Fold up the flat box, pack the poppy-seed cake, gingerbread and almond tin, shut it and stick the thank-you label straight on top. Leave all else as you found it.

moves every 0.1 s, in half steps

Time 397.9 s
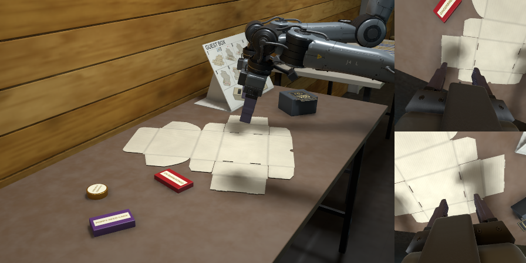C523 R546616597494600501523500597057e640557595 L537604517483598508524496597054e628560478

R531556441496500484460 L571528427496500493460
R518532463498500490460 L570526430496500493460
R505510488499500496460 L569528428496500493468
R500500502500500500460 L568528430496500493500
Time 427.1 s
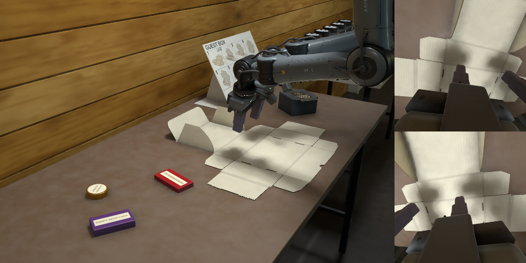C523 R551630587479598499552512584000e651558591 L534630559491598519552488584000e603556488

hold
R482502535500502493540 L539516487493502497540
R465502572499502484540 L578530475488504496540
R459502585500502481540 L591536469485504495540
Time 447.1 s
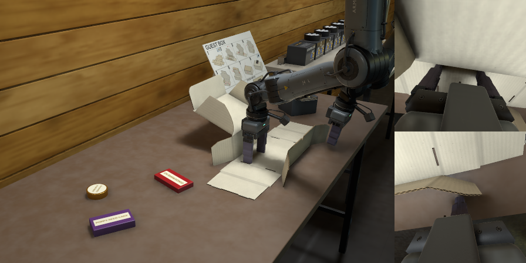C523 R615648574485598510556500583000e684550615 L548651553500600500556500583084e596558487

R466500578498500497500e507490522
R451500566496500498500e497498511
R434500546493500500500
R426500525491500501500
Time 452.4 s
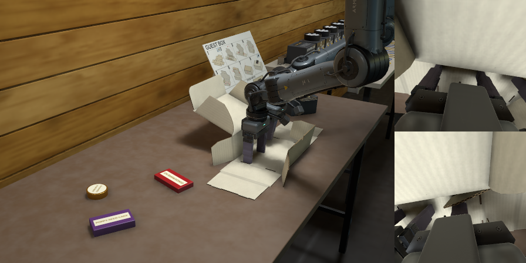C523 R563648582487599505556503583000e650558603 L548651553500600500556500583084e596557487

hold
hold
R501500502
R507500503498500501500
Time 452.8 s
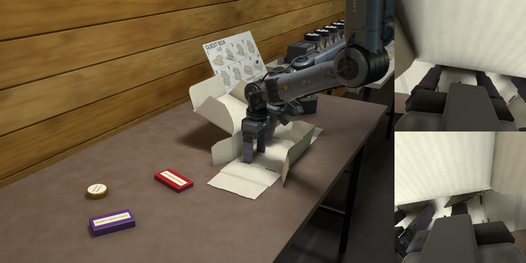C523 R563648582487599505556503583000e650558603 L548651553500600500556500583084e596557487

R541500512492500498500
R577502525485500495500
R585502546484500493500
R572498563487498491500e562492490
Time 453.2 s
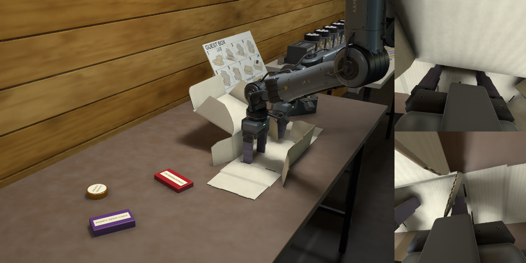C523 R576648588489599496556509582000e664557601 L548651553500600500556500583084e596558487

R572496573500498486500
R574494574511500484500
R570494574510500489500
R563496578504500495500
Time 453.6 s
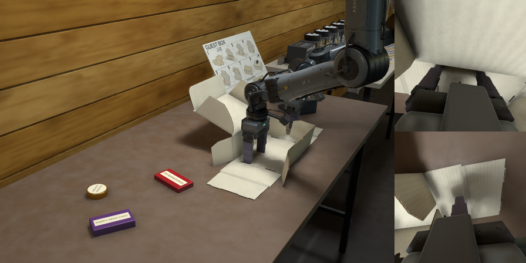C523 R591647604499600499556501583000e674555604 L548651553500600500556500583084e596558487

R558498582
R555500581
R555504581502500499500
R552508576
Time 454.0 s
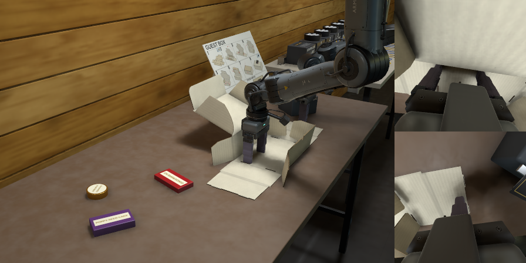C523 R604647622500600500556500583000e682552603 L548651553500600500556500583084e596558487

R531506546
R511502514
hold
hold
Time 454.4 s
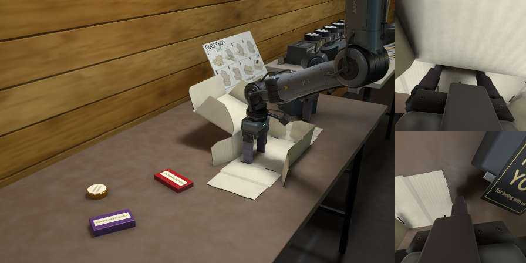C523 R608647628500600500556500583000e683552604 L548651553500600500556500583084e596558487

R497510502
R492520503500498500500
R490522504
R492518503
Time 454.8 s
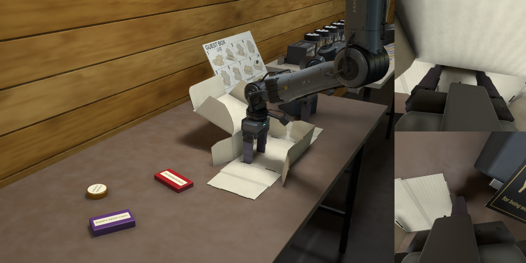C523 R607651629500600500555500583000e681552606 L548651553500600500556500583084e596558487

R491510496
R493504488
R490502485
R491502482
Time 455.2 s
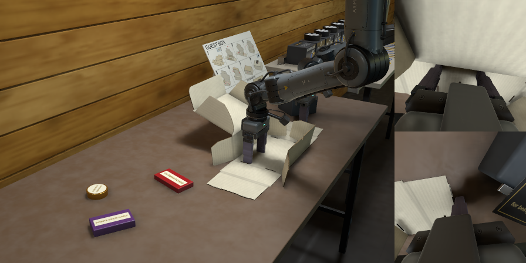C523 R605652628500600501555500583000e679553606 L548651553500600500556500583084e596558486

R494502487
hold
R500496496
R500490496
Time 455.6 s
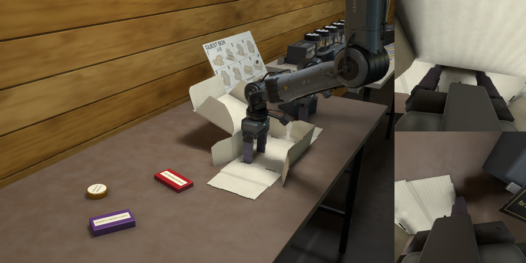C523 R604652626500600501555500583000e679553606 L548651553500600500556500583084e596558486

R500482496499500503500e511494503
R500476496501500506500e521492503
R499476494505500511500e530488503
R497476492504500514500
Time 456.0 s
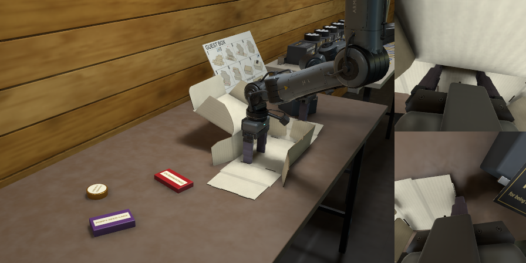C523 R604647626496600503555500583000e683551607 L548651553500600500556500583084e596558486

R497474492503500517500
R495472489503500517500
R490468480498500520500
R482464471491500524500
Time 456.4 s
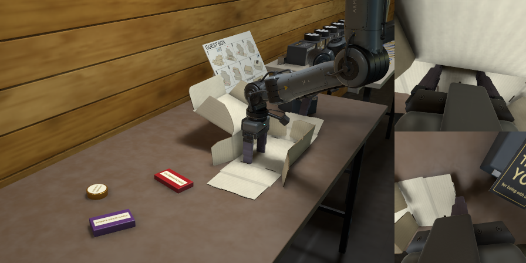C523 R603641625483598505555505583000e691547607 L548651553500600500556500583084e596558486

R477468463482500523500
R475476459473500521500
R474486458469500519500
R475492459473500517540
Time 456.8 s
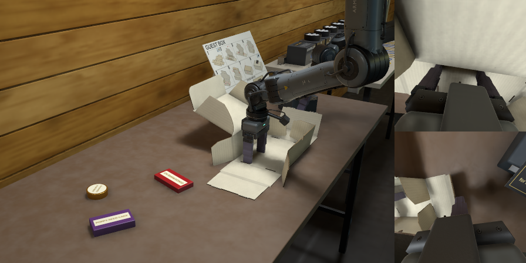C523 R598635617468594489552528580000e692548601 L548651553500600500556500583084e596558487

R477496463483500511500
R479496466492500505540
R478490464497500502540
R479484463498500501540
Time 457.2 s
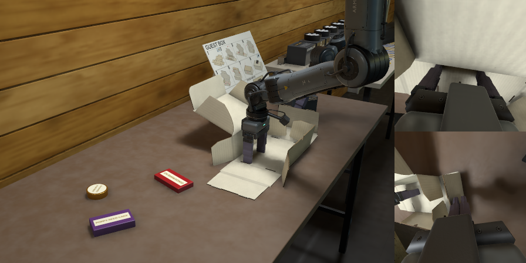C523 R593633609463591481551537578013e689549598 L548651553500600500556500583084e596558487

R478486462500500500540
R477494460500500500540
R475498459500500500528
R476498461
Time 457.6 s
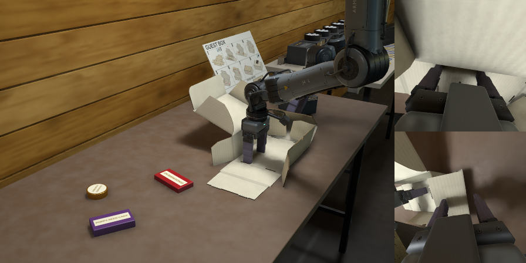C523 R587631601462591481551537578070e688550594 L548651553500600500556500583084e596558487

R476498461
R478498464
R488500477
hold
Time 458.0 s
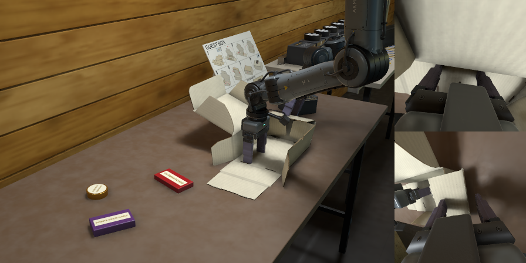C523 R582631594462591481551537578070e685551591 L548651553500600500556500583084e596558487

hold
hold
R488500481493500504500
R476496461488500507500
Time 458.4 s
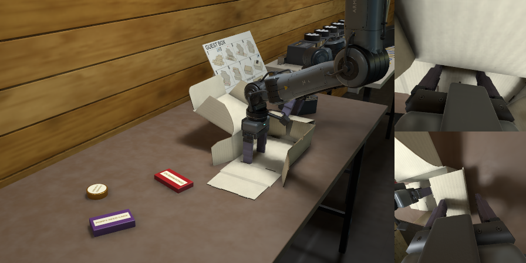C523 R581631591460589478550541576070e685551591 L548651553500600500556500583084e596558486

R471492454488500507500
R474494458493500504500
R481508474508500495500
R492524491522500486500
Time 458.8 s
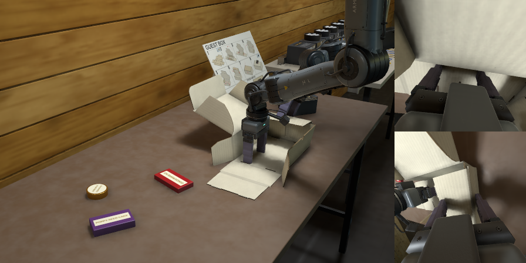C523 R575631583461590479550540577070e681552588 L548651553500600500556500583084e596558487

R499532498529500482500
R503532501529500482500
R501532502530500484500
R498534504533502489500
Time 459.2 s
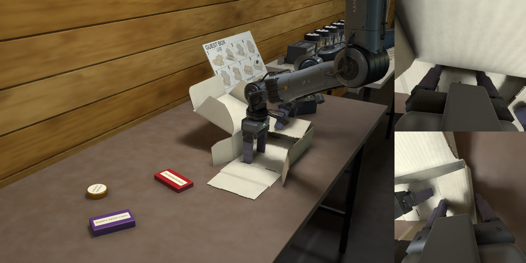C523 R575638583473596500554515583070e676555597 L548651553500600500556500583084e596558487

R495538510532502494500
R496540517529502498460
R501528516519502500460
R505512516507500500460
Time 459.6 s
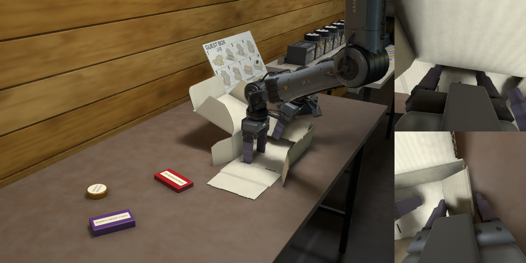C523 R574645586474595517555500584070e665557604 L548651553500600500556500583084e596558487

R508506516502500499500
R508506516
R509506518500502500460
R510506520500502500490
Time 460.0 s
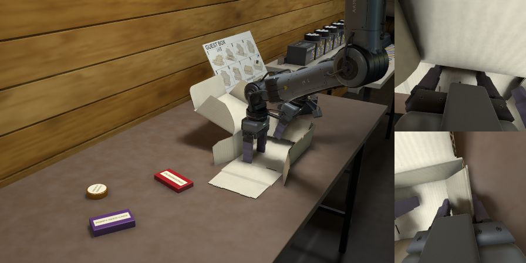C523 R575646587473595516554501584050e666557605 L548651553500600500556500583084e596558487

R511508526502502499490
R512508528503502498490
R512508523503502498490
R509506518503502498490
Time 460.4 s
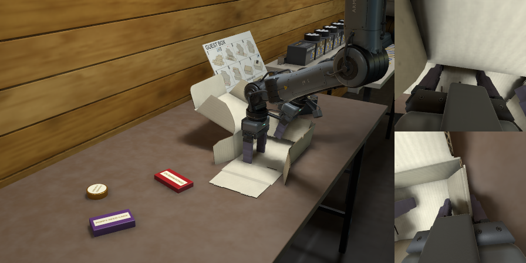C523 R575647589473595516554502584045e667556605 L548651553500600500556500583083e596558487

R509504518503502498490
R508502516503502498490
R507502515503502498490
R508500514502502499490
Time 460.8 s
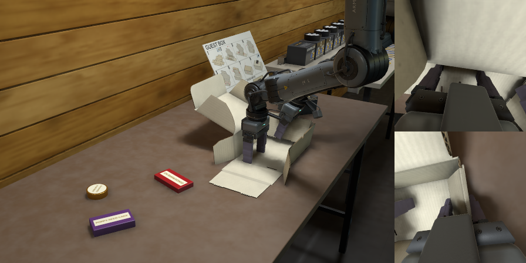C523 R575647589473595516554502584042e667556605 L548651553500600500556500583083e596558487

hold
hold
R506500510503502498500
R505498511503502498490
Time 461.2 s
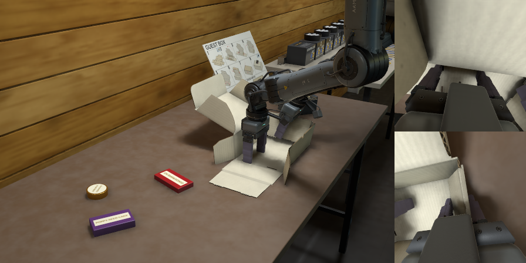C523 R576647590473595516554501584039e667556605 L548651553500600500556500583084e596558487

hold
R505498508502502499490
R505498508502502499490
R504498507503500498490
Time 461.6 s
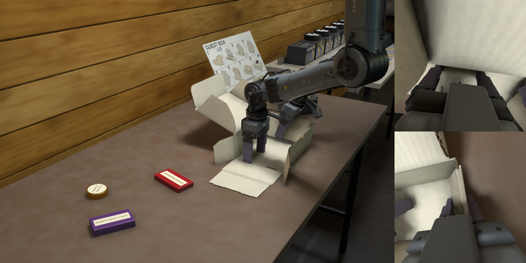C523 R576647590473595516555501584033e668556605 L548651553500600500556500583084e596558487

R504498507503500498490
R502498503502502499490
R501498502502502499490
R499498498502500499490
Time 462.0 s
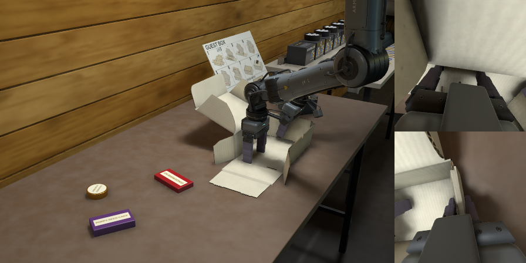C523 R577648591474595516555501584022e668556605 L548651553500600500556500583084e596558487

R498498497502500499490
R497498495502500499490
R496498493502500499490
R495498492502500499491
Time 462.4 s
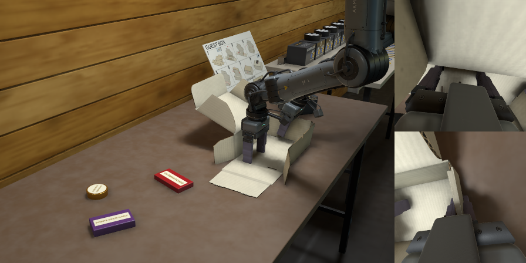C523 R577648592474595517555500584016e668556606 L548651553500600500556500583084e596558487

R492498491502500499492
R492498491500500500492
R492498491500500500492
hold
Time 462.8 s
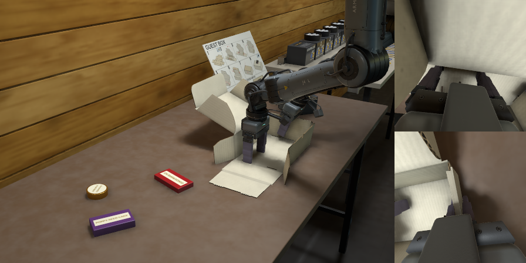C523 R578648592474595517554500584013e668556606 L548651553500600500556500583084e596558486

hold
hold
hold
hold
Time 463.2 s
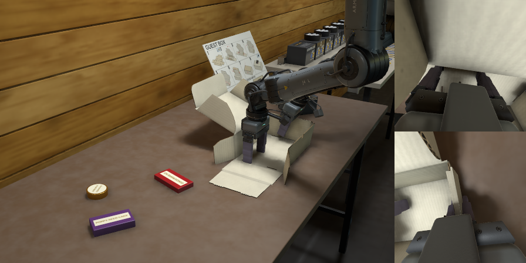C523 R578648592474595517554500584013e668556606 L548651553500600500556500583084e596558486

hold
hold
L505514492502500499460
L493490481507498503460
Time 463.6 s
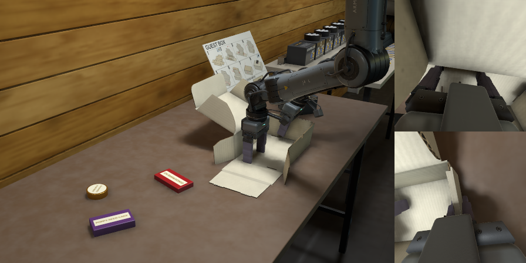C523 R577647592474595517554500584013e668556606 L548651553500600501555500583084e596558486

R493498488 L481466465513496506460
L459466445522496510460
L449484433526496512460
L446492425528496511460
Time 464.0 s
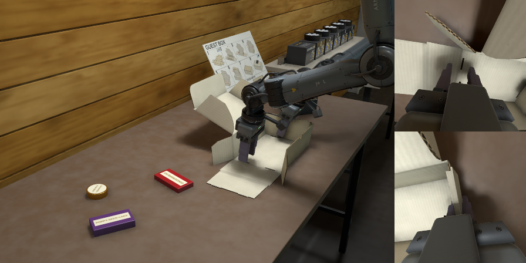C523 R576647591474595517555499584012e667556606 L539645540492598517553490584033e607555480

L438492428528498511460
L427494451525500499500
L416492482521502485500
L408490508517504478500
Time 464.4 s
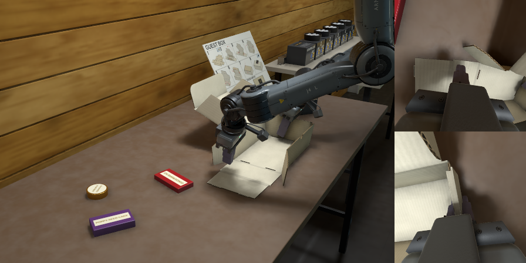C523 R576647591474595517555500584012e667556606 L522644531496594535552472581000e603556489

L412492522511506472500
L428494536502508468500
L443494548495512470500
L470496558490512473500
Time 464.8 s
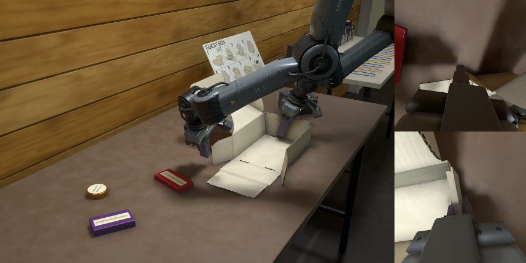C523 R576647591474595517555500584012e667556606 L507642540520592535550460577000e573557501

L499498567489510479500
L536502569493506488500
L559502557
L553508505497500502500
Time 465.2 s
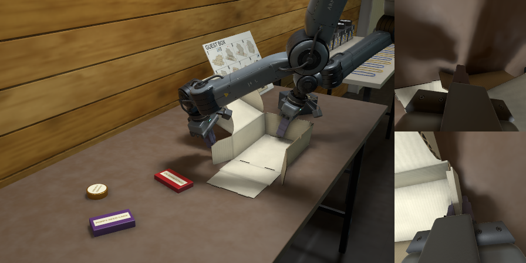C523 R577647591475595517555499584012e667556606 L516642553528591530550460577000e569555508

L531514448492500505500
L525520423485500510500
L538522432481500512500
L555520449484500512500
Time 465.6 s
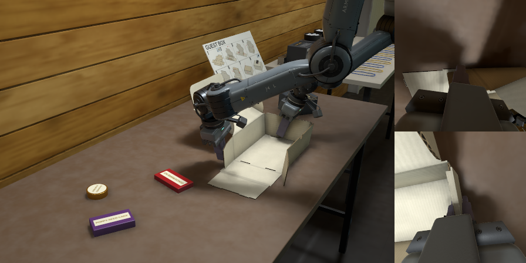C523 R576647591474595517554500584013e667556606 L523646539521596518552473581000e581558498

L563516465488498515500
L569510485492498517500
L571504505496498517500
L568500526499498517500
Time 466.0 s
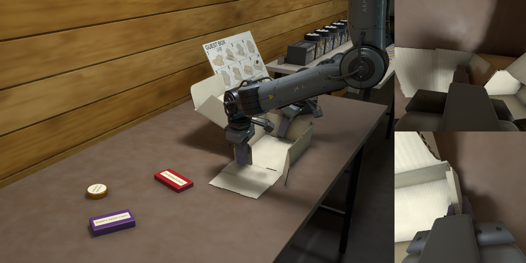C523 R577647591474595517554500584013e667556606 L538648537509599513554484583000e596557483

L559500546499498517500
L544500560497498518500
L529500569497498518500
L508500573498500515500
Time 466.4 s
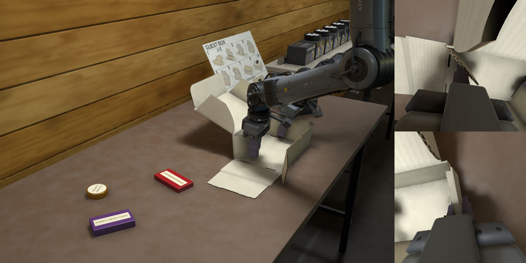C523 R577647591474595517555500584013e667556606 L547648550495599511554493584000e595556474

L491500569499500513500
L488498545498500508500
hold
hold
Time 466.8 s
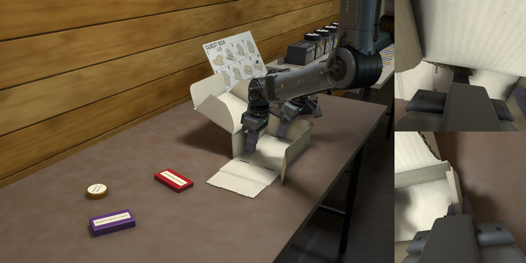C523 R576647591474595517555500584013e667556605 L545648558490599510554497584000e589557479

hold
L499500461502502492500
L495500420505502485500
L484502399501502483500
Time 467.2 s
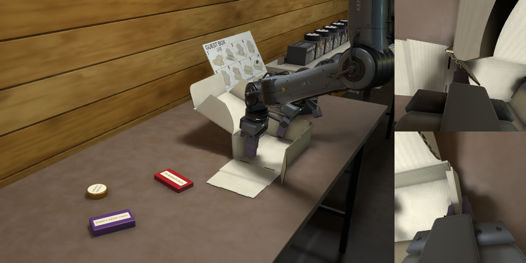C523 R576647591474595517555500584013e667556605 L544648546497599512555492583000e594556475

L474500405498502485500e526496496
L482498407488500496500
L502496402480500505500
L528498402487500510500
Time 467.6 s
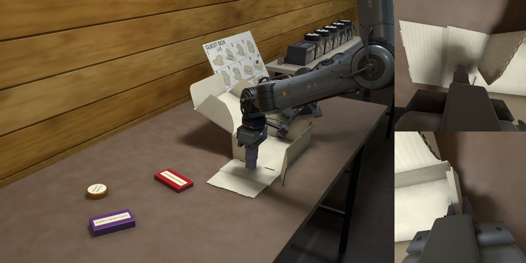C523 R576647591474595517555500584013e667556606 L543647525499600502555499584000e598554468

L542500412500500512500
L548500418505500511500
L549498420507500512500
L560498430508500509500
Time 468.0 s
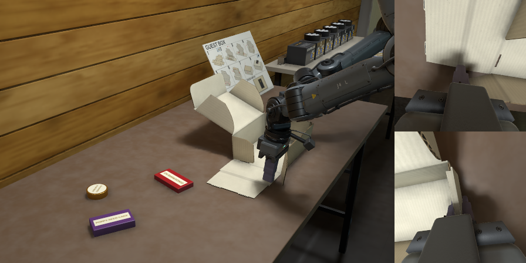C523 R576647591474595517555500584013e667556605 L554647507490599506555500584000e606543448

L572500446505500508500
L580502474504500507500
L580502504503500505500
L564504545
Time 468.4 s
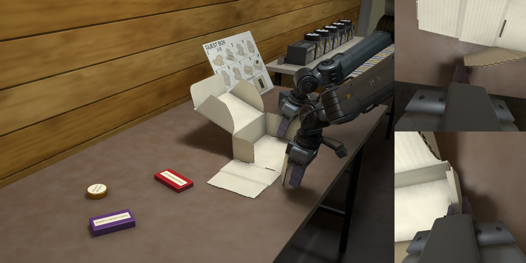C523 R577647591474595517555500584013e667556605 L571647503486599509555500583000e614534439

L536506572
L482504551
L435500512499500498500
L417500502
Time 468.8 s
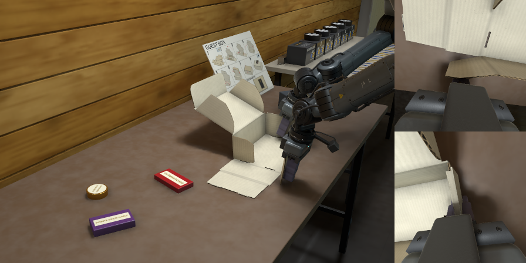C523 R576647591474595517555500584013e667556606 L564648512486599509555500584000e613539446

L418500520500500496500
L434500546501500494500
L448500563503500493500
L472500572501500487500
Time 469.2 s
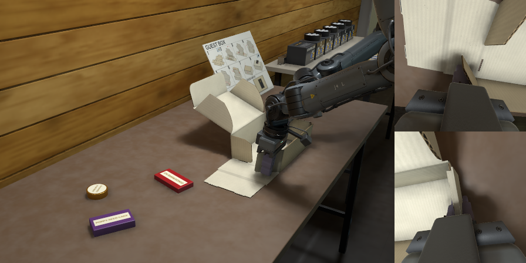C523 R576647591475595518556499583013e667556605 L551648522491599510555496583000e607547455

L494498581498500482500
L519500580492500484500
L542500571489502486500
L561500549491502494500
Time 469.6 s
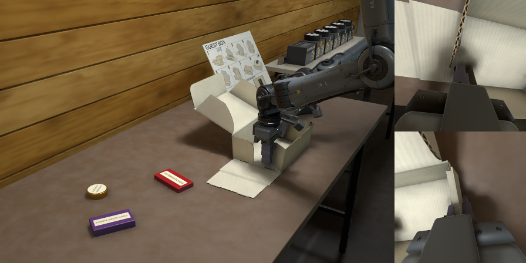C523 R576647591474595517554500584013e667556606 L557648539502600505555495583000e603553469

L568500530496500500500
L547500511
L517500504
hold
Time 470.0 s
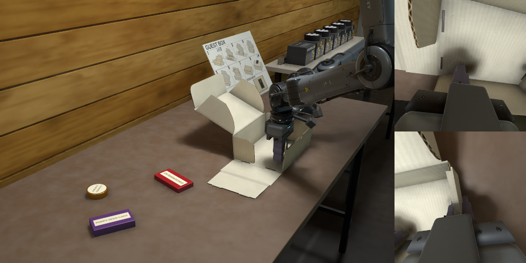C523 R576647591474595517554500584013e667556606 L565648542502600503555496583000e601553467

hold
L463500483502500499500
L426500464504500500500
L418498445505500504500
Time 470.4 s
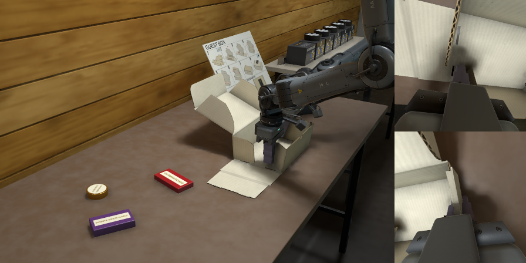C523 R576647591474595517555500584013e667556606 L555648536502600505555495583000e603553469

L430498433501500506500
L431496430495500503500
L426494435490500499500
L426494438492500498500
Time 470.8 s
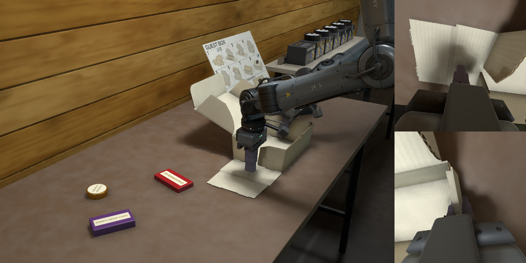C523 R576647591474595517555500584013e667556605 L539647521500600501555499583000e602553468

L428494434
L432498429
L434500428498500501500
L437504426
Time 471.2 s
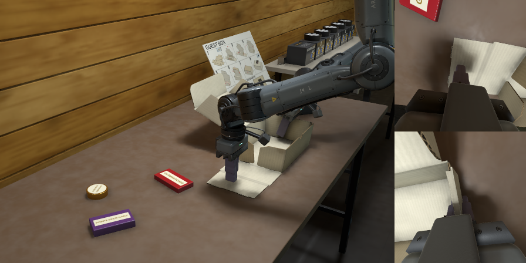C523 R576647591474595517555500584013e667556605 L524647506500600500555500583000e597555471

L446506428
L470504455
L492502486
hold
